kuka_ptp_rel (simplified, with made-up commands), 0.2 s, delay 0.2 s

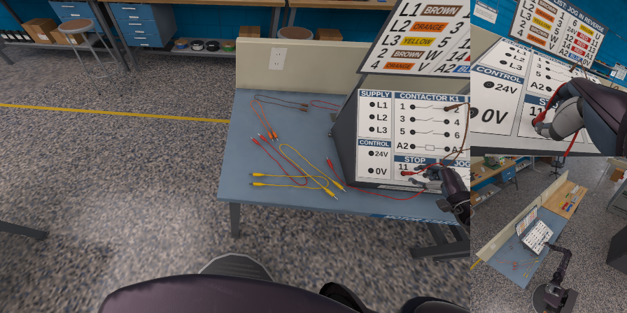R joints 59 90 -104 81 -102 -27 -141, 456 -529 100, 60 21 -77, 78 -37 51, 14, tips 13 20 104, 13 57 105, 5 37 62, -8 34 55, -18 33 50. Torso joints 720. Base. Head 6 55. Camera 122 4 581, 58 7 -82, 11 -99 0

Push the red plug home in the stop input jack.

PTP_REL {A1 -0.23, A2 1.87, A3 0.70, A4 0.78, A5 -2.92, A6 -1.96, A7 7.91}
GRIP(15.4)
SET_index({index_x 0.5, index_y 0.9, index_z 0.9})
